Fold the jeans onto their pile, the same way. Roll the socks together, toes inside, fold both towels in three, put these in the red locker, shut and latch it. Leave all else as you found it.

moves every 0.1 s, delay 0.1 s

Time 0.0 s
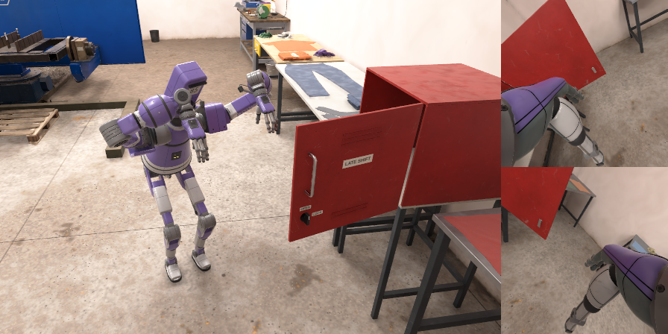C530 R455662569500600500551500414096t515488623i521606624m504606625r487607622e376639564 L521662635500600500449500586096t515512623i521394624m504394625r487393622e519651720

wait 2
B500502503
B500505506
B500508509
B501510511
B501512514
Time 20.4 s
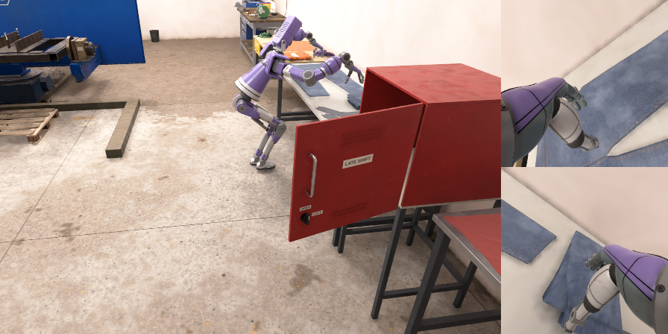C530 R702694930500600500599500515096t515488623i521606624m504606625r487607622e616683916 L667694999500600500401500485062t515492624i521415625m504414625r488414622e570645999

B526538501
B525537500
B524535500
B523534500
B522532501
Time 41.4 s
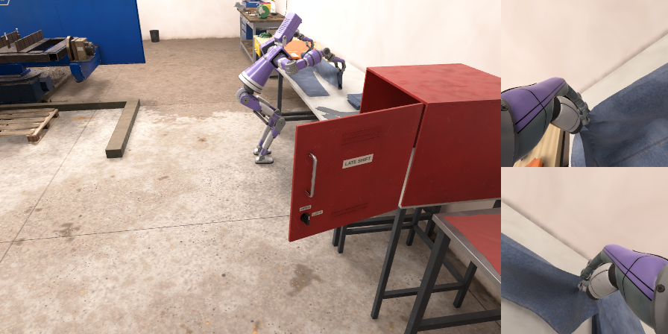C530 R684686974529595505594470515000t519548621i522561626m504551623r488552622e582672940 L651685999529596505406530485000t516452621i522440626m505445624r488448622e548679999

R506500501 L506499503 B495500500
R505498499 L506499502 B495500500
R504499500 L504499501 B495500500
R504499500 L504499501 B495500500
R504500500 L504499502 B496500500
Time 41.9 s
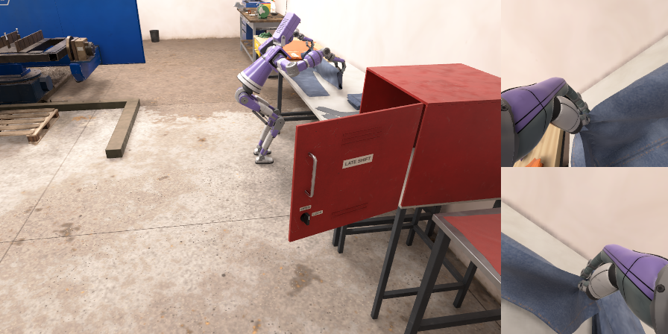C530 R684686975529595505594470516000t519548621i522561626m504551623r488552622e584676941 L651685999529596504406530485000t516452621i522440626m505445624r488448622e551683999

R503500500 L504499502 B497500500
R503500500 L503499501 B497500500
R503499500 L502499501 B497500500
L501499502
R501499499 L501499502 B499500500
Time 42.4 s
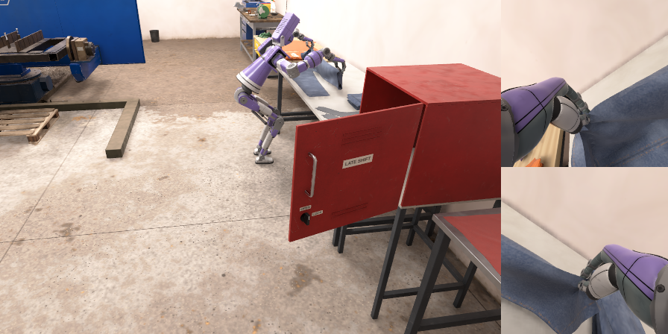C530 R684686975529595505594470515000t519548621i522561626m504551623r488552622e584677941 L651685999529596504406530485000t516452621i522440626m505445624r488448622e552685999

B499500500
hold
hold
L500498501
hold
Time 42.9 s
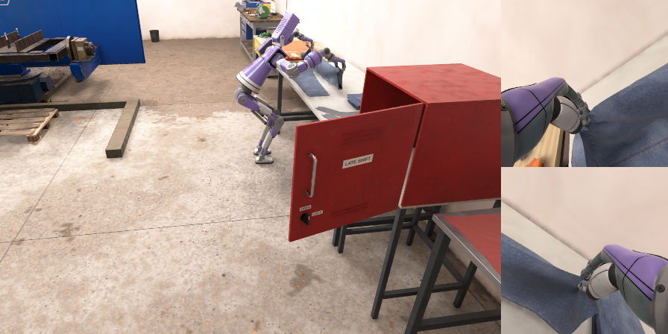C530 R684686974529595505594470515000t519548621i522561626m504551623r488552622e584678941 L651685999529596504406530485000t516452621i522440626m505445624r488448622e552685999

hold
R500500500 L500500500500500500500
hold
hold
hold
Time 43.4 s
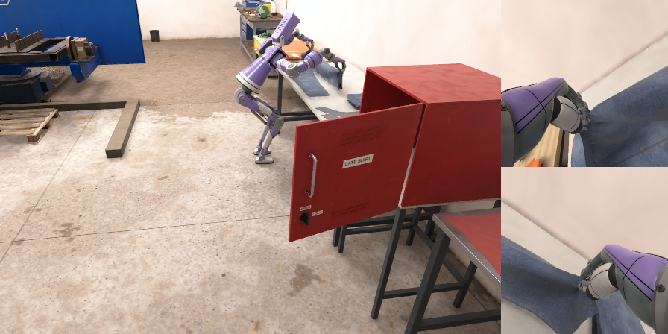C530 R684686975529595505594470515000t519548621i522561626m504551623r488552622e585678941 L652685999529596504406529485000t516452621i522440626m505445624r488448622e552685999

R492502498500500499500 L492499501500499498500
R486505497500500498500 L488499498501500497500e470475503
R481505497501500497500 L485498495502501497500e463455501
R482507497501500496500 L483500497501500497500e458450497
R481509496501500497500 L481503498500500497500e459453492
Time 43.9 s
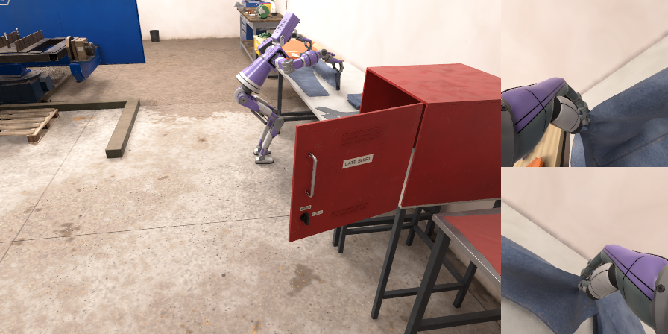C530 R678689974533594505593466515000t519548621i522561626m504551623r488551622e571665939 L646686999533594506407533486000t516452621i522440626m505445624r488448622e538670999

R477509496501500496500 L478504499499499496500
R474510495501501496500 L476506497500500496500
R474513495501501496500 L475506497501500495500
R474514495501500496500 L474507497500500495500
R474514495501500496500 L474509497500500496500
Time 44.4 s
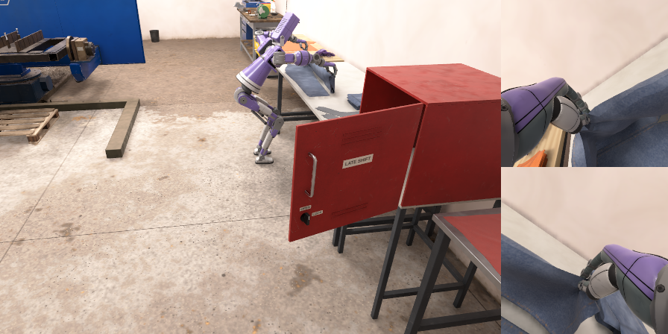C530 R666695971540591506590459515000t519549621i522561626m504551623r488552622e554652941 L635689999541591507410541486000t516452621i522440626m505445624r488448622e519654999

R474514496501500496500 L475512497500500496500
R474515496501500496500 L474516496500500496500
R475516496501500496500 L474518496500500496500
R476516496501500497500 L476518497501500496500
R477517496501500497500 L477520498501500496500
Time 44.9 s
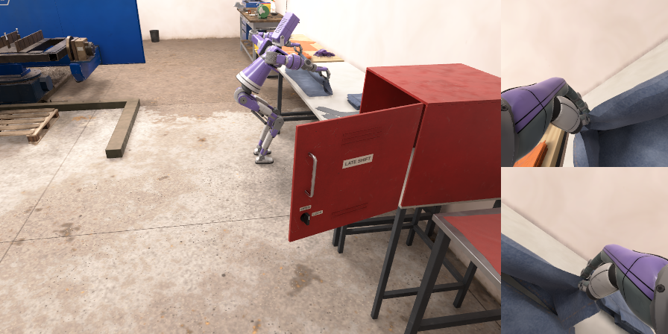C530 R653702969547588507587452514000t519549621i522561626m504551623r488552622e539655943 L622697999548588507413548487000t516452621i522440626m505445624r488448622e504654999

R477518496501500496500 L478521498501499496500
R477519496501500496500 L479522497500499496500
R477520497501500496500 L480523497500500496500
R479520497501500496500 L482524497501500497500
R481520497501500496500 L484525498501500497500
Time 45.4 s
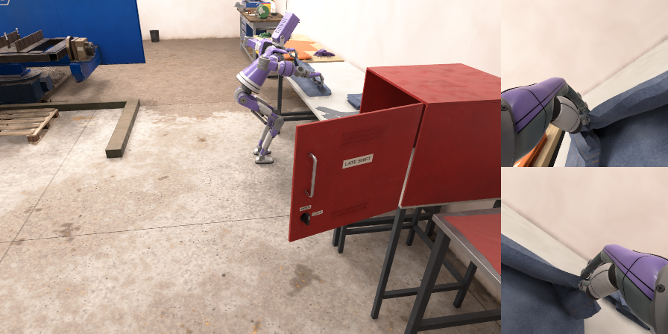C530 R642712968554584508582445514000t519549621i522561626m504551623r488551622e525667946 L612708999554584509417555487000t516452621i522440626m505445624r488448622e492668999

R482521498501500497500 L487526498500500497500
R484522499 L490527498500500498500
R486521499501500500500 L492526498
R489518499 L495523498
R492513499 L497517499
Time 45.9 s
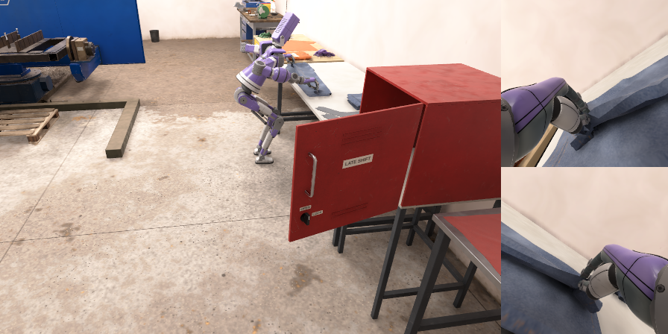C530 R634722967557582509581442513000t519549621i522561626m504551623r488551622e517676950 L607722999557582509419558487000t516452621i521439626m505445624r488448622e487681999

R496507500 L499509500
R499503500
hold
hold
hold
R498500499500500501500 L497500499500500501500
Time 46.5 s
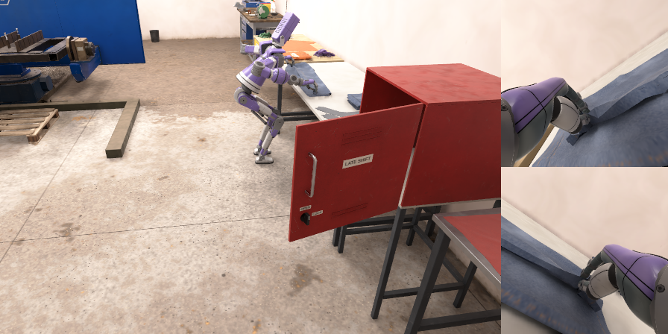C530 R633724967557582509581443513000t519549621i522561626m504551623r488552622e517676951 L607724999557582509419557487000t516452621i522439626m505445624r488448622e487683999

R496500499500500502500 L495500499499500502500
R495499499500500502500 L494500499499500502500
R495499499499501502500 L494500499499500502500
R495500499499501502500 L493500499500500502500
R496500499500500503500 L494500499500500502500
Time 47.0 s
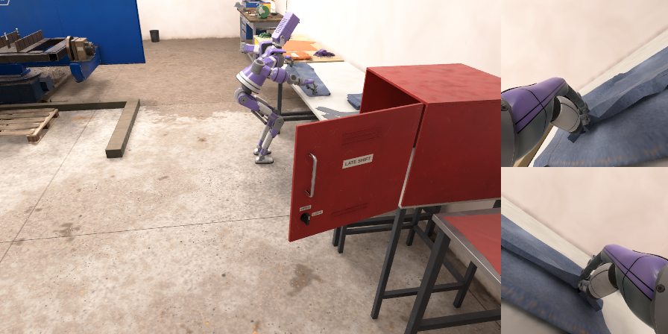C530 R631724966554584508583445513000t519549621i522561626m504551623r488552622e516672951 L604724999554584508417554487000t516452621i522439626m505445624r488448622e486678999

R497499499t501523487i498476490m501496498r500501500 L496500499500500502500t503477487i498523490m499508496r500499500
R499499499500500501500t498503498i498488496m500502501r500505500 L498500500t500497498i499511496m499501499r500495500
R499499500t497488503i501496499m500507503r500507500 L499499500499500501500t500512503i501503499m500497501r500493500
R499499500t496486504i503496499m500508503 L499499501t500514503m501496501r500494500
R499499500500500501500t495483504i502499499m500511503r500506500 L499499500500500501500t499515503i501498500m500494501r500495500
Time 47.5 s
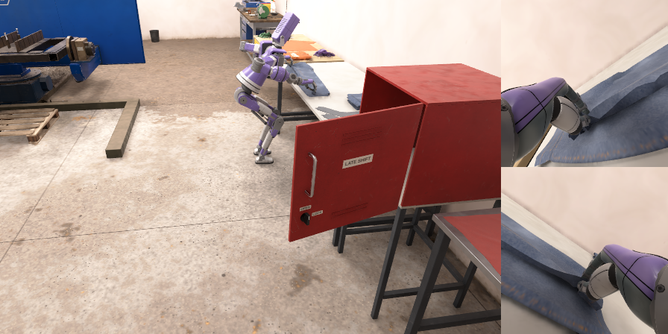C530 R630724966552585508584448513000t518543623i520559626m504555624r488557622e516669951 L602724999552585508416552487001t516459623i521442625m504443625r488442622e486675999

R500499500t498492501m500504500r500502500 Lt499507501i500497500m500496500
R500499500t500495500i500505500m500504500r500505500 L500499500t500504500i500496500m500496500r500496500
Rt500500499i500502500m500500499r500501500 L500499500500500501500t500501500
R500499500499500501500t500497500i500505500m500504500r500505500 L500499500t500503500i500496500m500496500r500496500
R500499500t500499500i500502500m500502500r500502500 L500499500
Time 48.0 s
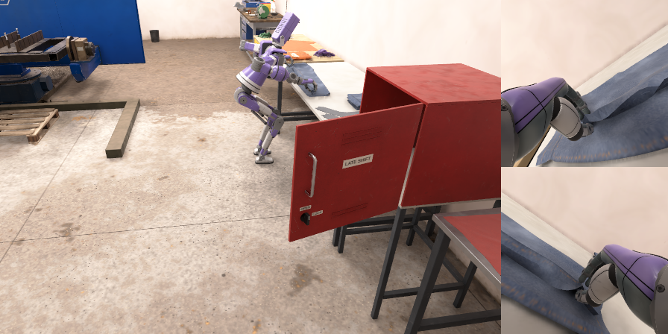C530 R630724966551586508585448513016t515531624i521562625m504562625r488562622e517668951 L602723999550586508415551487017t515469624i521437625m504437625r488437622e486673999

R499499500500500501500t500495500i500505500m500505500r500505500 L499499500t500504500i500496500m500496500r500496500
Rt500498500i500502500m500502500r500502500 L499499500500500501500
Rt500495500i500505500m500505500r500505500 Lt500504500i500496500m500495500r500496500
R500499500500500501500
hold
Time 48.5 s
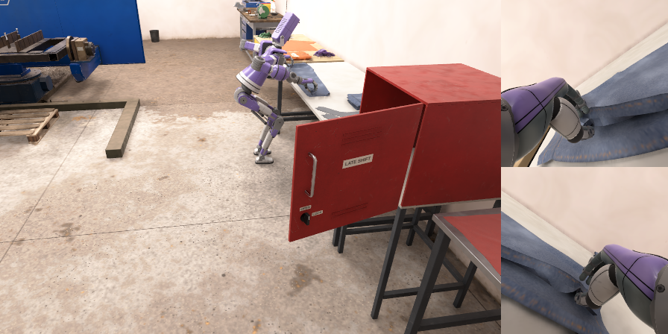C530 R630723966550586508585450513028t515526625i521568625m504568625r488569622e517666951 L602723999549587508414550487028t515475624i521432625m504431625r488431622e486672999

L500499500i500499500
hold
hold
hold
hold
R501501500499500503500 L500501500499500504500
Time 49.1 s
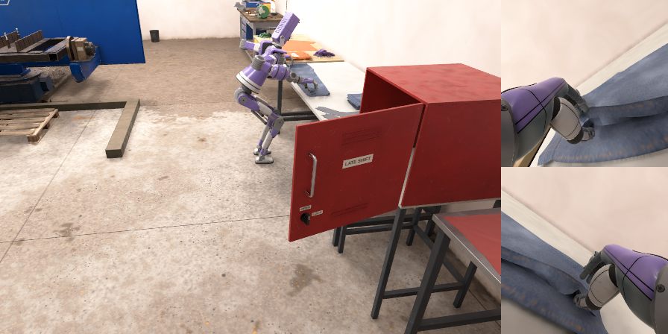C530 R629723966549587508586450513031t515524625i521570625m504570625r488570622e517665951 L602723999549587508414550487031t515476624i521430625m504430625r488430622e486672999

R501502500499500507500 L501502500498500508500
R502502500498500511500 L502503500498500512500
R502502500497500514500 L501503501498500514500
R502502501497500515500 L501503500498500515500
R501502501498500514500 L499502499497500514500
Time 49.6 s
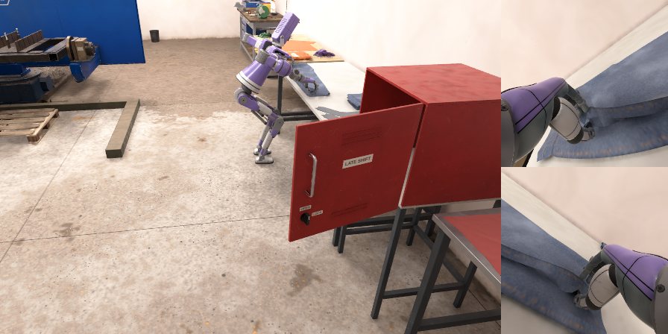C530 R629724966530595504594469515031t515524625i521570625m504570625r488570622e529649949 L601724999530595505406530485031t515476624i521430625m504430625r488430622e497654999

R494502499498500514500 L493502499497500515500
R487502498498500514500 L486502498498500514500
R483501497498500514500 L482501497498500514500
R481500497498500514500 L480500497498500513500
R481500497498500511500 L479500496498500511500
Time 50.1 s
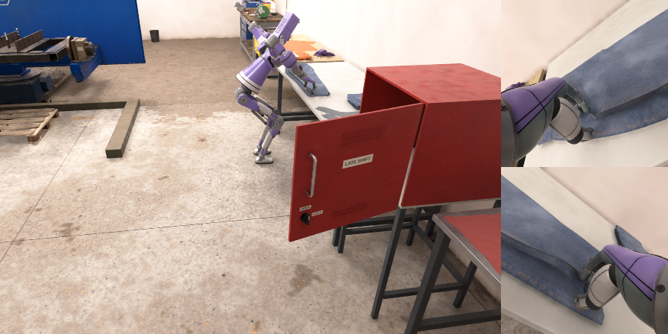C530 R622725965505600500599495515031t515524625i521570625m504570625r488570622e547623959 L593725999504600501401504485031t515476624i521430625m504430625r488430622e512628999

R480500497499499509500 L479500496498500509500
R486501498e507489512 L486500498
R495501499500500502500e496501501
Re494504497
Lt500501500
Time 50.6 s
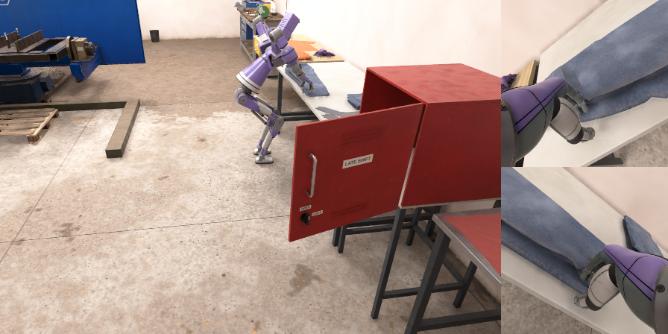C530 R616725964497600499599504516031t515524625i521570625m504570625r488571622e551617965 L587725999497600499401496485031t515476624i521430625m504430625r488430622e520618999

R497500500500500502500e498500500 L498500504502498502500e489507502
R494500499499500505500e499498502 L494500502501499505500e479514504
R494500499499500505500e498498502 L492500496498501505500e482513503
R497500499e498500500 L496500495e491506502
Re496502498 L499500498499501501500e498502501
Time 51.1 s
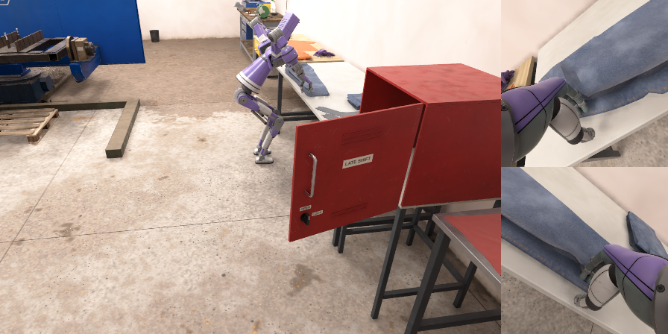C530 R614725964491600498598509516031t515524625i521570625m504570625r488571622e550617965 L585725999491600499402491484032t515477624i521430625m504430625r488430622e513622999

Le500500501
Re496503498 L500500500
R500497501t500497500i500502500m500502500r500502500e492504498 L501498500t500502500i500498500m500498500r500498500
R500493501500500501500e487504499 L501494500500500502500
R501486500500500503500t500496500i500504500m500504500r500504500e481506499 L500487501500500503500t500504500i500496500m500497500r500496500
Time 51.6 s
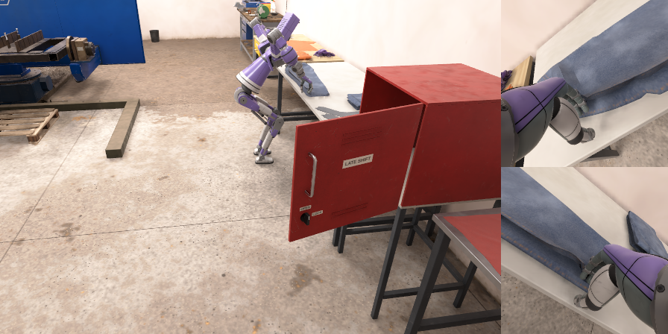C530 R614724964491600499598509516034t515522625i521571625m504572625r488572622e546619964 L585724999490599498402490485035t514478624i521429625m504428625r488428622e512623999

R502480499499500503500e476509498 L500481500500500503500e478513496
R502478499499501503500t500497500i500503500m500503500r500503500e477509498 L500479500499500502500i500497500m500497500r500497500e477515497
R502481500e483507499 L500482500499500502500t501502500e483512499
R502488500500500501500e491504500 L501488500m500499500e491507499
Re496502500 Le496503500
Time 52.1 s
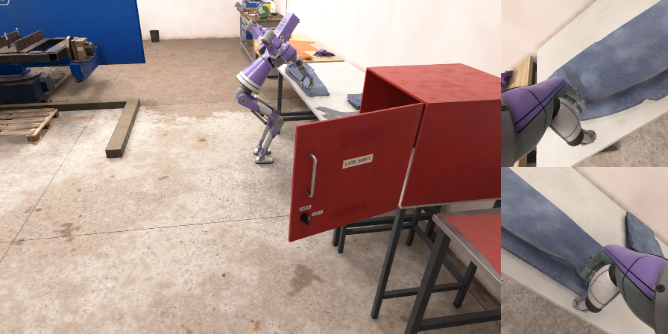C530 R615715964487599498598513515042t514518625i521575625m504575625r488576622e537622964 L585715999486599497402486485042t515481624i521425625m504425625r488424622e503629999

hold
hold
R504493501 L505491503500499500500e497506503
R509486502t501499500i500501500m500501500r500501500 L510479507t500501500i500499500m500499500r500499500e494513508
R514480503 L514469511500498500500e494521514
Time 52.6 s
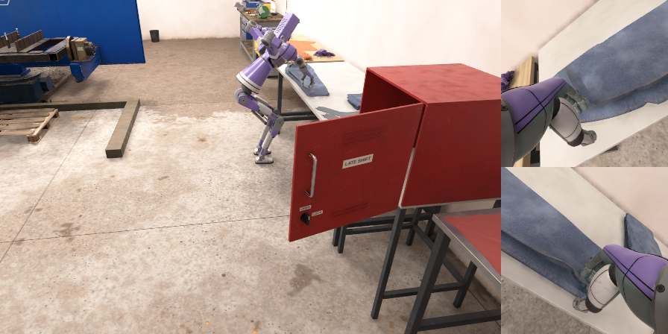C530 R617711964487599498598513515042t515518625i521575625m504576625r488576622e537622964 L587710999486599497402486484043t515482624i521424625m504424625r488424622e501632999

R517477503500500501500t500498500i500502500m500502500r500502500 L517463513501497500500t500503500i500498500m500497500r500497500e498524518
R519476503 L518461514501496500500t500502500i500498500e506514515
R521476503t500498500i500502500m500502500r500502500 L517459515500496500500t500503500i500497500m500498500r500497500
R522478504t500498500 L516460514500497500500t500504500i500496500m500497500r500497500
R523478505t500498500i500502500m500502500r500502500 L516458515500496500500t500503500i500498500
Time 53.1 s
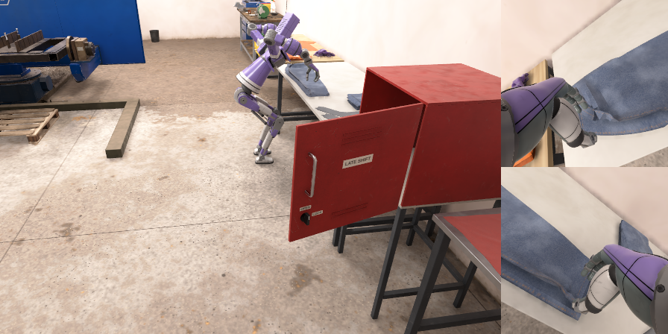C530 R627699966486599498598514515047t515516625i521578625m504578625r488579622e542620964 L596689999486599497404486478050t515486624i521421625m504421625r488420622e505637999

R525479505t500498500e518497498 L515458515500496500500t500505500i500495500m500495500r500495500
R525481505t500498500i500502500r500502500e518497497 L514460515500496500500t500502500i500498500m500498500r500498500
R521485504m500501500e516497499 L511467512500497500500t500504500i500496500m500496500r500496500
R515489503e512498500 L508477509500498500500
R508494502 L504488505
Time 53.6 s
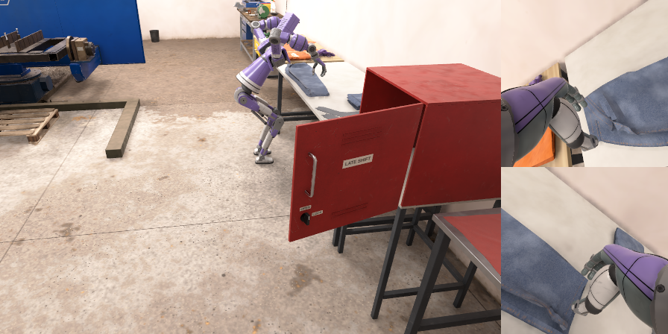C530 R639690968486599498598515515052t515513625i521580625m504580625r488581622e551618964 L602670999486599496405486472061t515491624i521415625m504415625r488415622e514632999

hold
hold
hold
hold
R502499503500499499500
R506497508502498497500e502500500
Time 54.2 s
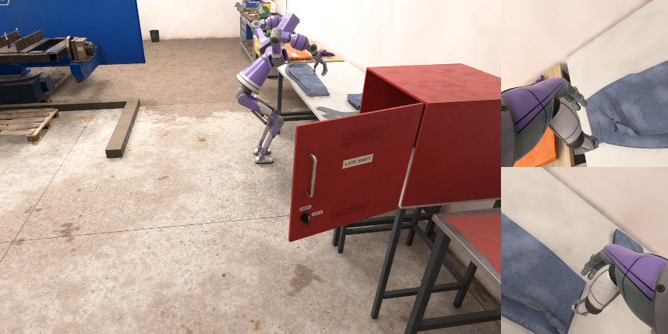C530 R640689969487599498598514516052t515513625i521580625m504580625r488581622e552618964 L603669999486599496405486472062t515492624i521415625m504415625r488414622e514632999

R510496514504496495500e503500499
R514494520506495493500e504500499
R517491525508494491500e504501499
R520487530509494488500e505501498
R523484533510494486500e506501498
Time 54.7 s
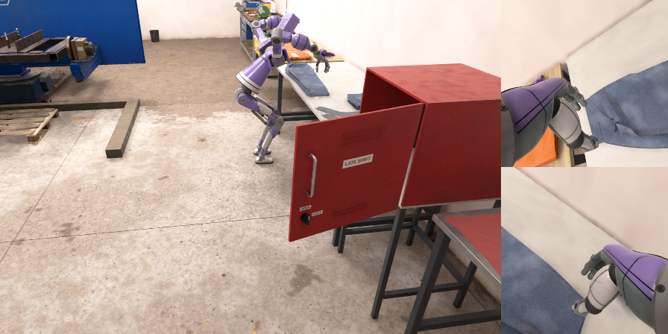C530 R648685981501600509597497526052t515513625i521580625m504580625r488581622e554618964 L603669999486599496405486472062t515492624i521415625m504415625r488414622e514632999

R525481534511495485500e507501497
R526478534512496483500e508502497 L500500500
R526475533511498482500e508503497
R527472531511501482500e509503496
R527472526511504483500e510504496
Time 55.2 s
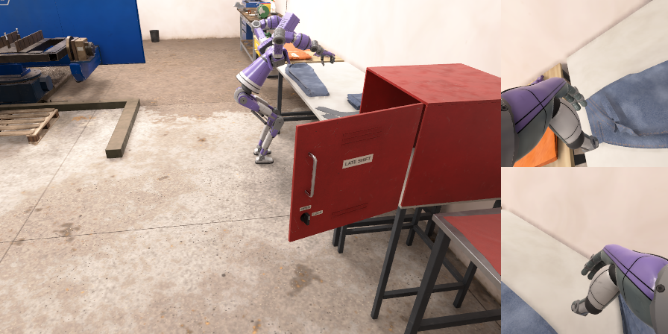C530 R663672999529592528589463527052t515513625i521580625m504580625r488581622e558618963 L602669999486599496405486472062t515492624i521415625m504415625r488414622e514631999

R526474520510507484500e510504496
R524477514509511486500
R521482508508514490500e510505495
R517490503506515495500e511505495
R512499497503516500500e511506495
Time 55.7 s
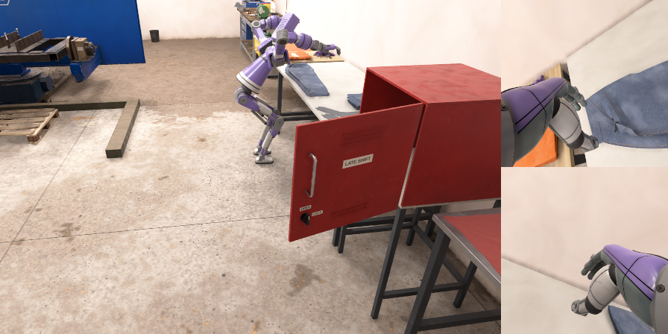C530 R676661999553579531583444503052t515513625i521580625m504580625r488581622e564620961 L602669999486599496405486472062t515492624i521415625m504415625r488414622e514632999

R507506493500518504500e511507494
R501511490497517508500e510508493
R496514486495516512500e510511491
R491513480492514515500e508515487
R486507475490510516500e505520484
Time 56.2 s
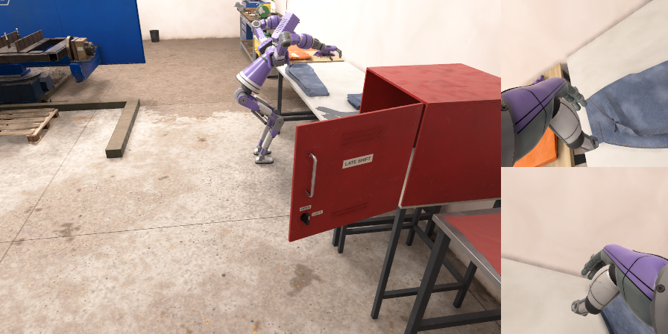C530 R675667998546588510588457480052t515513625i521580625m504580625r488581622e569625957 L603669999486599496405486472062t515492624i521415625m504415625r488414622e514632999

R483500472490505516500e503525482
R482494471491501516500e502528481
R481492472493497516500e503529482
R479493475495494515500e503528484
R478495478496491514500e503527486 L500500500500499500500
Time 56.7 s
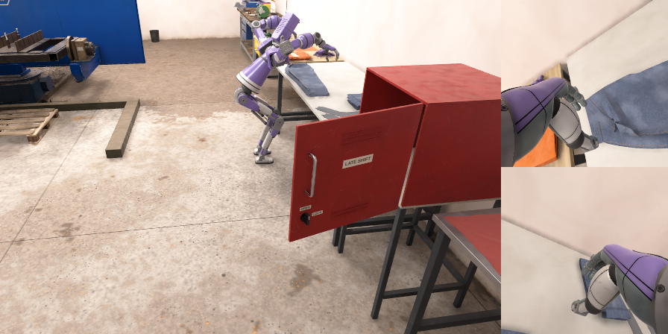C530 R664665984519598497597481485052t515513625i521580625m504580625r488581622e570640947 L603669999487599496405486472062t515492624i521415625m504415625r488414622e514632999

R477496481497488514500e504525489
R477497485499486513500e504523491
R478499488500486511500e504521493
R480499490500486509500e504517495
R483499491500487507500e503515496
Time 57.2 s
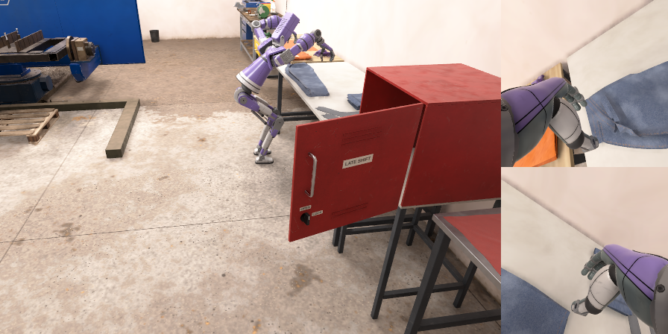C530 R651665977498600498599502510052t515513625i521580625m504580625r488581622e572653942 L602669999487599496405486471062t515492624i521415625m504415625r488414622e514631999

R486499493500489506500e503512497
R490499495501492504500e501508498
R493500497501494503500e501504499
hold
R499501500
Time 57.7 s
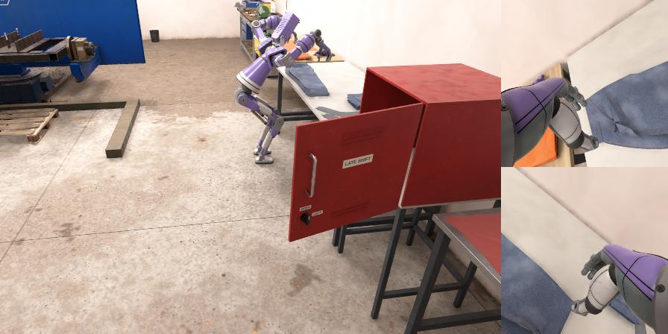C530 R646664974492600498597508524052t515513625i521580625m504580625r488581622e573657941 L602669999487599496405486471062t515492624i521415625m504415625r488414622e514631999

hold
R500500500
hold
L500501500500502500500t500498500i500502500m500502500r500502500
L502504500500505499500
L503507500500508499500t500495500i500504500m500504500r500504500
